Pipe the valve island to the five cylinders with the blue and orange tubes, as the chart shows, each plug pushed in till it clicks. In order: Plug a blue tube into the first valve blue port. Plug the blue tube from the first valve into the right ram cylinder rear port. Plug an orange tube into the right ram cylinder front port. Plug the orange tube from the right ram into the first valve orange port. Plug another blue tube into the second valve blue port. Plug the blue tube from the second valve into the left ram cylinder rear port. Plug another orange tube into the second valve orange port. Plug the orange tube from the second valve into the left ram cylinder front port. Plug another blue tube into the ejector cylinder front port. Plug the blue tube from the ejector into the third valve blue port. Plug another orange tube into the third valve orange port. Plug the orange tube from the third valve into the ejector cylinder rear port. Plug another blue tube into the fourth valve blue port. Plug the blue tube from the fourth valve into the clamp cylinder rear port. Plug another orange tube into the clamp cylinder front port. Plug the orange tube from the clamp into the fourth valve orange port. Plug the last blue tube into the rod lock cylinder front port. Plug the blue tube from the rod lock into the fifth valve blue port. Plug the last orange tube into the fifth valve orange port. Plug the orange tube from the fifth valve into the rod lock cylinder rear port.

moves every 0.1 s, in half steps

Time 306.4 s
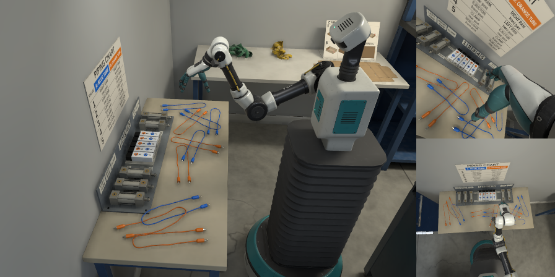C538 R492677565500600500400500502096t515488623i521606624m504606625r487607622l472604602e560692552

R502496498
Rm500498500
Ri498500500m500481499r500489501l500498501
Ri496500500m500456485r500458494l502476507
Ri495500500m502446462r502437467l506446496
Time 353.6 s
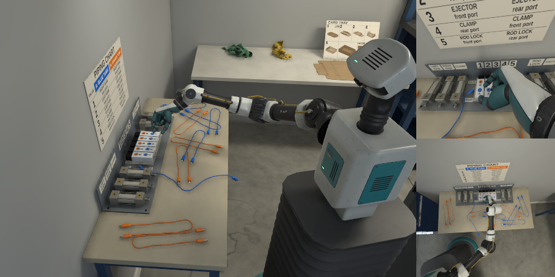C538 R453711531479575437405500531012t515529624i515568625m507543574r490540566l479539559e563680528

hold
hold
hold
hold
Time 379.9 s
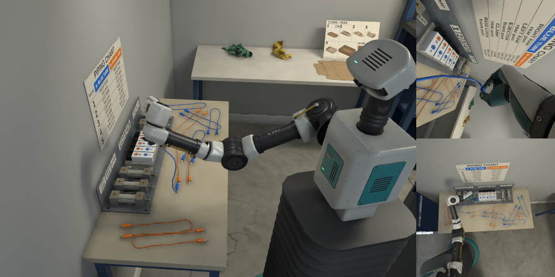C538 R459678515538559572411501546000t515539624i515561625m507545563r490543556l478541551e531687466

R451564530432500538500
R457556529426500540500
R463552526424500541500
R466548524426500540500
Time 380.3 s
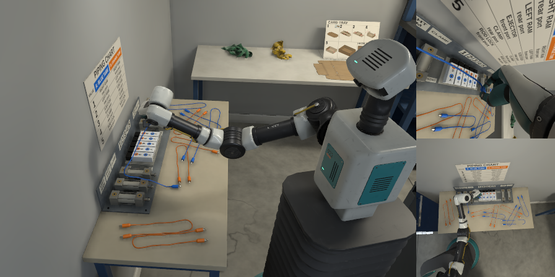C538 R450693520518593533412501547000t515539624i515561625m507545563r490543556l478541551e531685479

R466550524424500541500
R467552526424500541500
R469556526424498541500
R472562523426498540500
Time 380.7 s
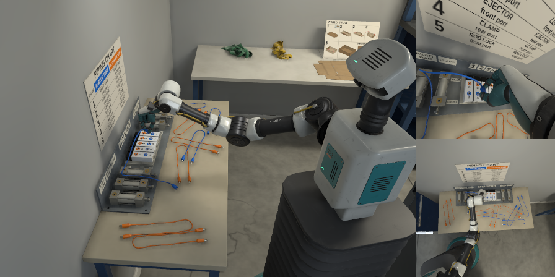C538 R442705523493598483411502546000t515539624i515561625m507545563r490543556l478541551e539686498

R478576519426500540500
R486586516430502538500
R493584511449502528500
R499574506470502517500
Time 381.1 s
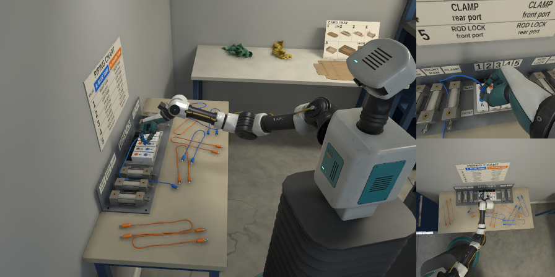C538 R438722525474579445411502546000t515539624i515561625m507545563r490543556l478541551e548688510

R500552498487500509500
R502532496
R504512498
hold
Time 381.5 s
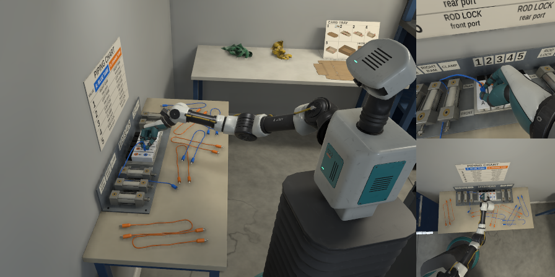C538 R437729525472577442411502546000t515539624i515561625m507545563r490543556l478541551e548688509

hold
hold
hold
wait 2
R502492496
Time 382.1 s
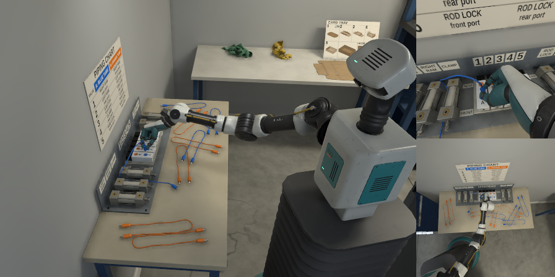C538 R438728525472577443411501546000t515539624i515561625m507545563r490543556l478541551e548688509

hold
hold
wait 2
R506500495498500500500
R505502491
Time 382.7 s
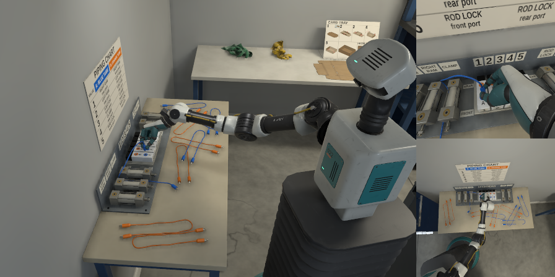C538 R437728525471577442411502546000t515539624i515561625m507545563r490543556l478541551e548688509

R507504489496500500500
R505504491
R506504495
R504504496
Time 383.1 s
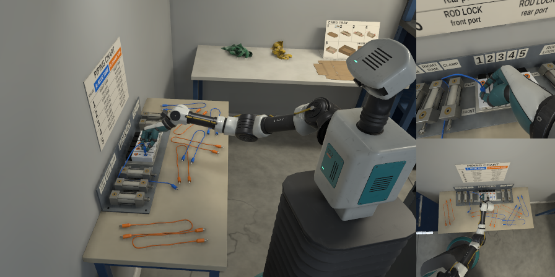C538 R438730524471576441411502546000t515539624i515561625m507545563r490543556l478541551e548689509

R504506496
R504508496
R504508498
R506508497
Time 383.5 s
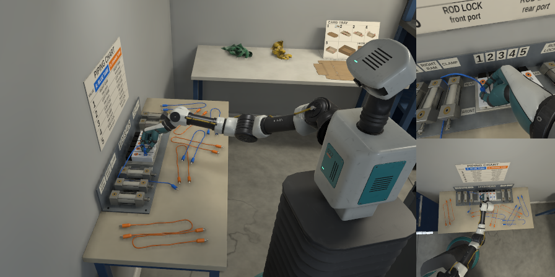C538 R438732523471575441411502546000t516539624i515561625m507545563r490543556l478541551e548689508

R506512497
R506514495
R506514495
hold
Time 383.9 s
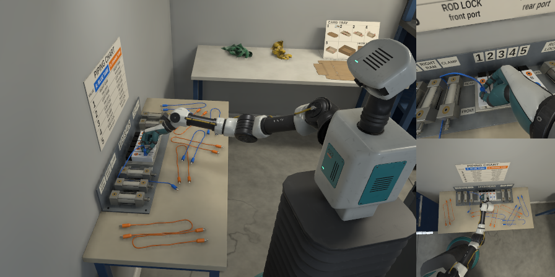C538 R438733523471575441411501546000t516539624i516561625m507545563r490543556l478541551e547689507

R504494498
hold
R502496498500500500500
hold
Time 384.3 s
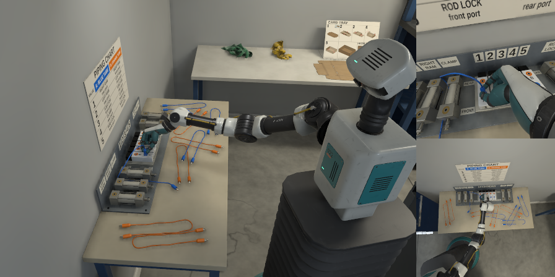C538 R438733523471575441411502546000t516539624i516561625m507545563r490543556l478541551e547689508

hold
hold
R506502497t504534482i507465481
R506508497500500498500t505537478i508462477
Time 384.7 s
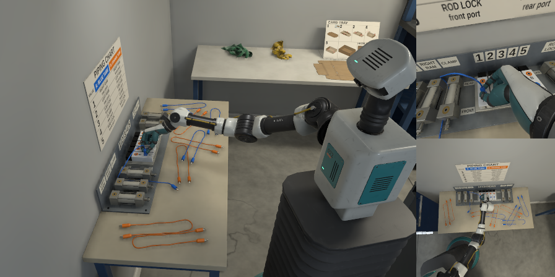C538 R438733523471575441411502546000t516539624i516561625m507545563r490543556l478541551e548689508

R508514497t505538477i509461476
R508520495
R509526495t504537478i508460476
R509530495
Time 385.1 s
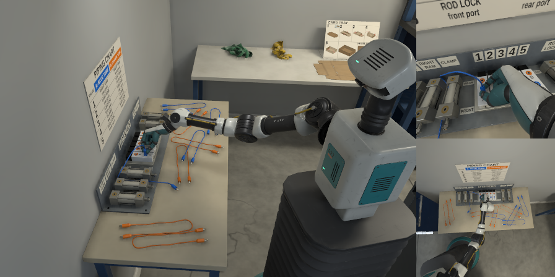C538 R438734524470575441411501546000t517541623i516562625m507545563r490543556l478541551e547689507

hold
R507520493
Rt504537478
hold
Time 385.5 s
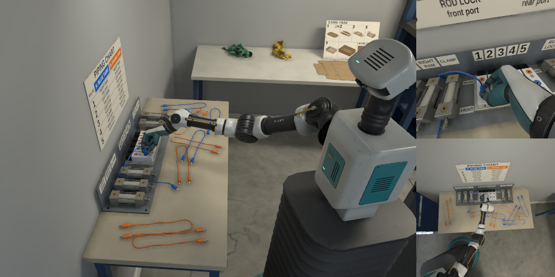C538 R438735524470575441411501546000t518541623i516562625m507545563r490543556l478541551e547689507

hold
R504506498500500498500
R500496500t502529485i506468484
R500494500t500510496i501488496
Rt501500500i500502500
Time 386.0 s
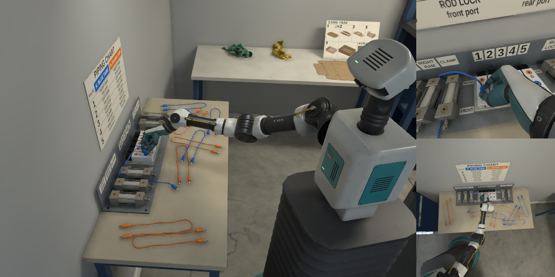C538 R438735524470575441411501546000t517538624i515562625m507545563r490543556l478541551e547689507

Rt501498499i501504500
Rt501498499i501505500
hold
Ri500499500
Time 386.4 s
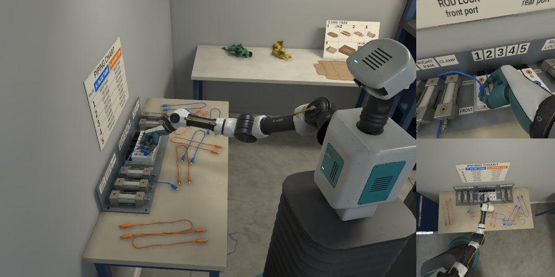C538 R438735524471575441411502546005t518536623i516567625m507545563r490543556l478541551e547689507

R504494496500500502500i500497500
hold
Rt500501500
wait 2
R507482507t498492501i499502500m500499505r500499502l500500503
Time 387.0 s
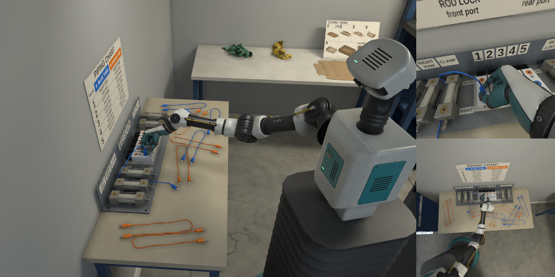C538 R438735524470575441411501546004t518536623i516564625m507545563r490543556l478541551e547689507

R514466515t497490501i499503500m500498507r500498506l500499503
R528434519502496500500t497492501m499499507r500499504l501498506
R543412507502486500500m499500505l501499503
R553410470506462497500r500500502l500500503
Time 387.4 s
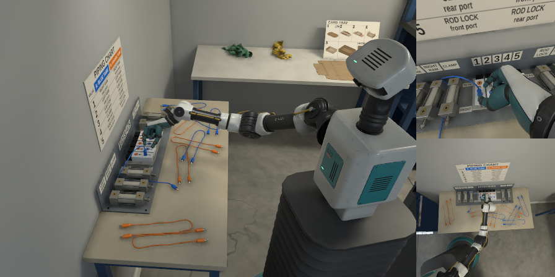C538 R442724527472575441410501543013t515527624i516567625m506543571r490541561l478540556e554688515

R558426427512438497500m500500502l500500502
R561450397514422498500m500500502r500500502
R562474386514418498500r500500502l501500501
R562498385514416500500r500500502l501500501
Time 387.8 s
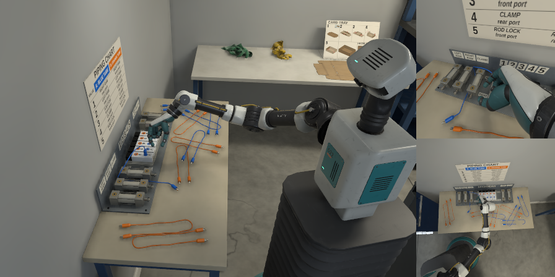C538 R455715510502581442400500498014t515526624i516567625m506543574r490541564l478540558e556686519

R558518389514418502500r500500502
R555544395513418507500l500499501
R550564406511422507500r500499501
R536578430509436505500
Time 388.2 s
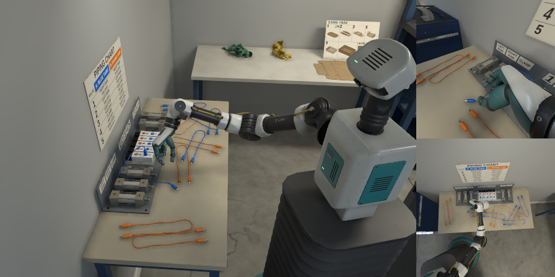C538 R466723491527587458416500446014t515526624i516567625m506543574r490541566l479539559e551691510

R523578453507456505500
R513564476502478504500
R509540489
R506516497500498500500
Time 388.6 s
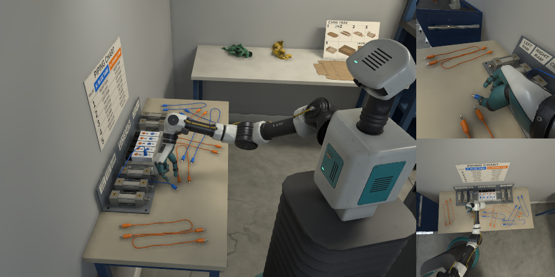C538 R469736485532588466428500431014t515526624i516567625m506543574r490540566l478539560e547694502

hold
hold
hold
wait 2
R502498500
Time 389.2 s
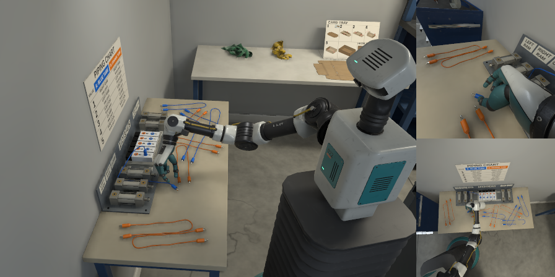C538 R469737485533588466428500430014t515526624i516567625m506543574r490540566l478539560e547694501

hold
hold
hold
R506506497
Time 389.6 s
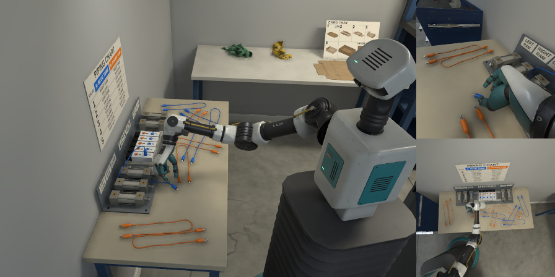C538 R469737485533588466428500430014t515526624i516567625m506543574r490540566l478539560e547694501

R509518495
R509530495
R508532495
R506528495
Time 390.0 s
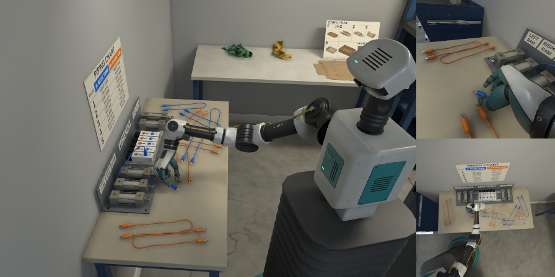C538 R470744485533588466428500430014t515526624i516567625m506543574r490540566l478539560e547695500

R506524495
R504518498
R504512500
R502504500
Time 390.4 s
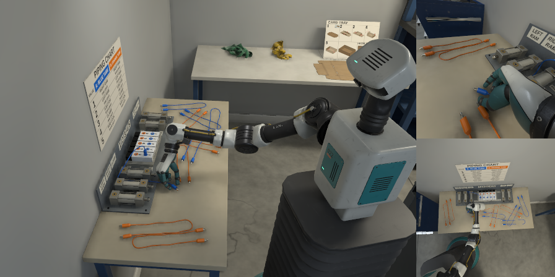C538 R471748484533588466428500430014t515526624i516567625m506543574r490540566l478539560e547696498

hold
hold
R504498498t499504500i499497500
hold
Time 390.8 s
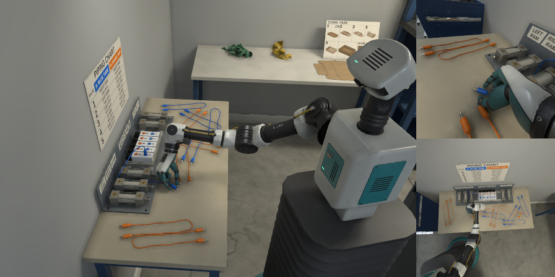C538 R471748485533588466428500430012t516527624i515566625m506543574r490540566l478539560e547696498

Rt499505500i500497500
Rt499505500i500496500
hold
Rt499505500i500496500
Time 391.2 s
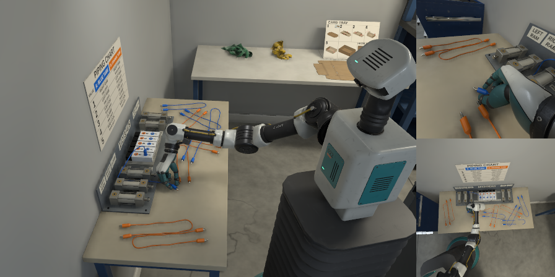C538 R471748485533588466428500430006t516532625i515562625m506543574r490540566l478539560e547696498

Rt499505500i501496500
Rt499505499i501496500
Rt499502499i500499500
Rt499511496i501490496m500500499r500500499l501500499
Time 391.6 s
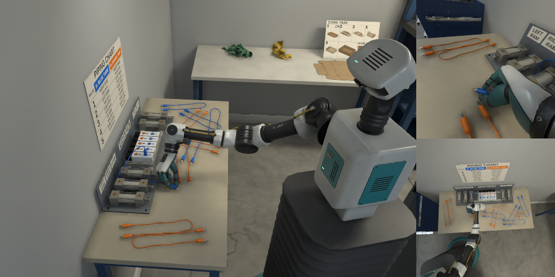C538 R471748485533588466428500430003t516534625i516560626m506543574r490540566l478539560e547696498

Rt501520492i503481492m500500497r500500497l501500497
Rt502523491i504479491
Rt501520493i503481493m500500497r500500497l501500497
Rt500511497i501489496m500500497r500500497l501501497
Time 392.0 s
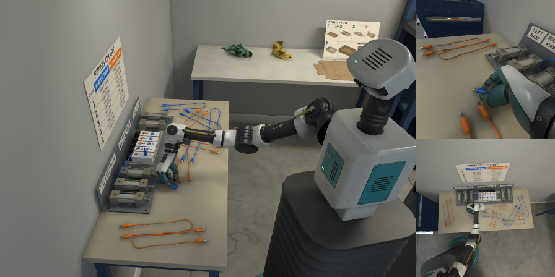C538 R471748484533588466428500430000t516536624i516559625m506543570r490540562l479539556e547696498

Rt500512496i500488495m500500497
Rt501515495i503485494m500500497r500500497l500500498
Rt501518493i503483493m500500497l500500498
Rt502520492i504481492m500500497r500501497
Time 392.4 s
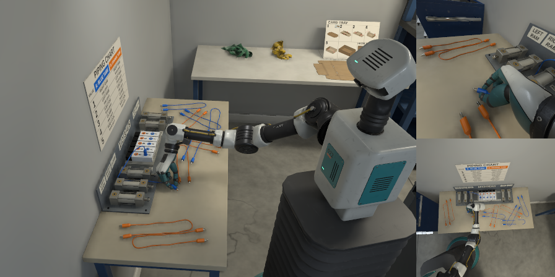C538 R471748484533588466428500430000t516536624i516559625m506543566r490540559l479539553e547696498

R502492498500504500500t502524490i504477490m500500497l500501498
R502480496500514500500t502521492i503479491
R499474492500532500500t502519493i501481492m500501498r500501499l500501499
R499476490502552500500t503511497i498489496r500501499l500501499
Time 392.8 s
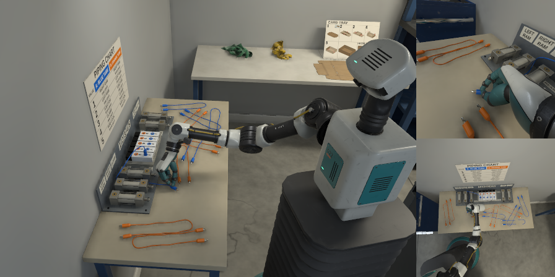C538 R470745484528588462419501441000t514544622i520551623m506544563r490541557l479541551e551698501

R496482486500566500500t502504499i496498499m500501499
R496486482500570502500t503506498i499495498r499502499l500501500
R496490484498558502500t502499502i499503503m500499511r500499510l501498509
R499494488498534500500r500498510
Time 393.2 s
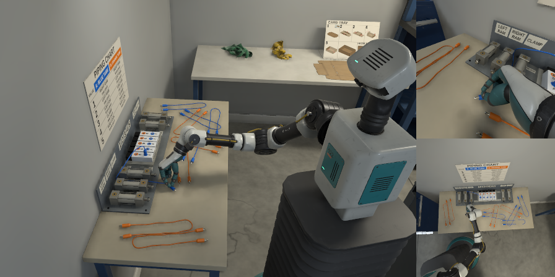C538 R468743481509589454402500480000t513541624i517554625m506543569r490541562l479540556e567706507

Rt502501501i499500501
Ri500496499
Rt502512496i502486495m500500499r500500498l500500498
R502496498t503520492i504479491m500500497l500500498
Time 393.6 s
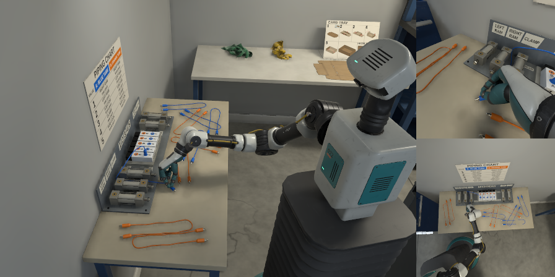C538 R468743481509588454402500482000t514542624i517552625m506543573r490540565l479539559e568706507

R502486498t502515493i503485493r500500498
R502474500t501501498i500499498m500500501r500500501
R500460504500486500500t501486500i499513500m500500503r500500502l500500501
R499454508500466500500t501483501i498516501l500500502
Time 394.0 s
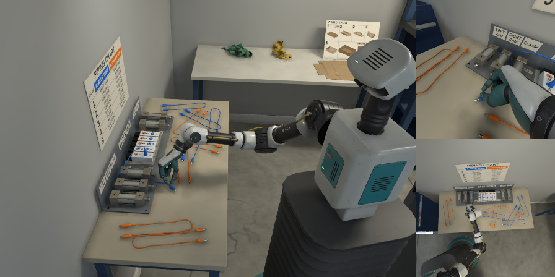C538 R468738481512588454403500476000t515536623i516558625m506543574r490540565l479539559e567705508

R495458511500448500500t500486501
R495472511500440500500
R497490506500444500500t500499500
R498502504500452500500
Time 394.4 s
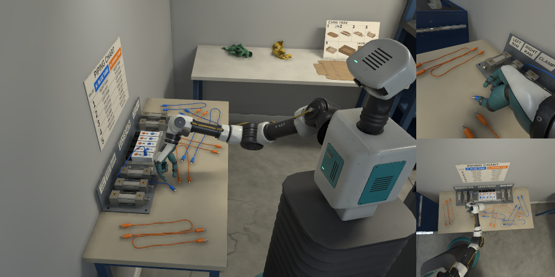C538 R468735484528588462419500442015t515526624i516568626m506544574r490540566l479539560e553697505

R500512500500468500500
R502514500500482502500
R506512499
hold
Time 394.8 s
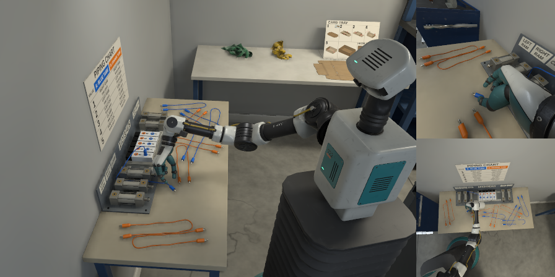C538 R468738484532588465426500433015t515526624i516568626m506544574r490540566l479539560e546694500

hold
hold
hold
R504506496
R505518493500504500500
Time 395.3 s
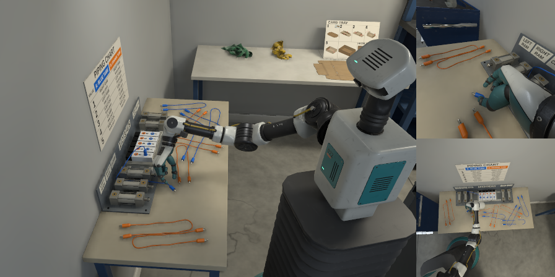C538 R468739484531588465426500433015t515526624i516568626m506544574r490540566l479539560e546694500

R507528493
R509532493
R507528493
R506524495
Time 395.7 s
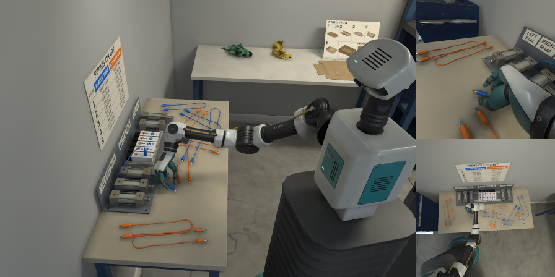C538 R469746483531588464425500434015t515526624i516568626m506544574r490540566l479539560e548696499

R502516498502502500500
R502512500
hold
R504500498
Ri499500500
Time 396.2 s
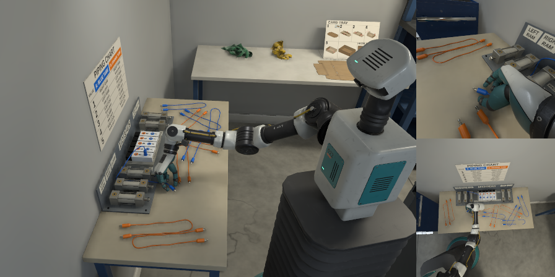C538 R469748483531588465424500435015t515526624i516568626m506544574r490540566l479539560e547697498

Rt500504500i500495500
hold
Rt500504500i500494500
R504500500t499504500i500493499
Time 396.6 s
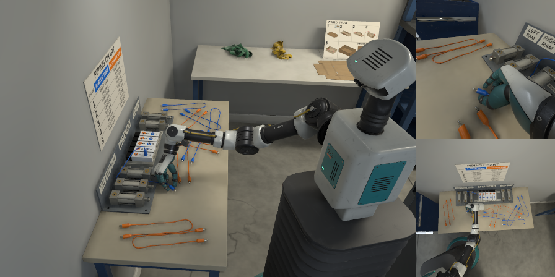C538 R468748483531588465424500435008t515530624i516564626m506544574r490540566l479539560e547697498

Ri500493499
Rt499504500i500493499
Rt499504500
Rt500504498i501495498
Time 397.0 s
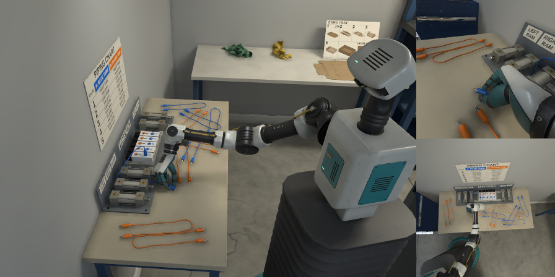C538 R469748483531588465424500435003t516533625i516558626m506544574r490540566l479539560e547697498

Rt501514495i503486494m500500497r500500498l500500498
Rt501524490i504478489r500500497l501500497
Rt502525490i504477490m500500497r500500497
Rm500500497r500500497l501501497
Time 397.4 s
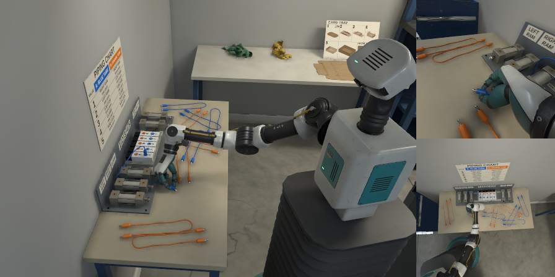C538 R469748483531588465424501435001t516534624i517556625m506544571r490540563l479539557e547697498

Ri502478490m500500497r500500497
Rt503525490m500500497r500500497l500500498
Rm500500497r500500497l500500498
R504496498
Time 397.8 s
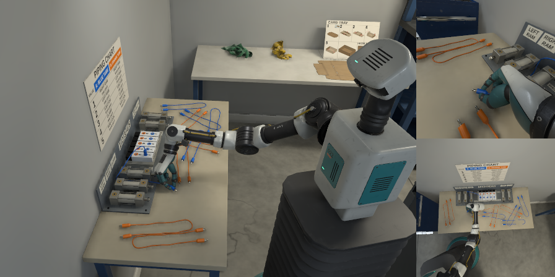C538 R469748483531588465424500435001t516534624i518556625m506544567r490540559l479540554e547697498

R506484497i503478489m500500497r500501498l500501498
R512472497
R530464497500502500500t503517494i502485494m500500497r499501498l500501498
R552466496500504500500t502510497i501492497m500501498
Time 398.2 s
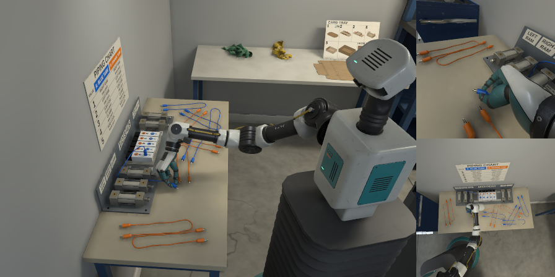C538 R472744483531588465424501435001t516534624i517556625m507544564r490541557l479541552e551698501

R568474496500504500500t502512496i501491496r500501499l500501499
R572480496500504500500t503515495i502487495r500502499
R572490496500504498500t503517494i503484494
R572494494498504498500t503519493i504482492
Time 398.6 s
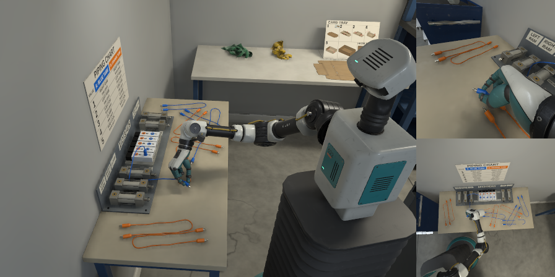C538 R486741482530589465422501438002t516534624i517557625m507545563r490543556l478542551e567700514

R572500494498504498500t503522492i504479491
R572506494500504500500t502519493i501481492
R566516495500504500500t503521492i501480491
R556524496t502514495i502487495
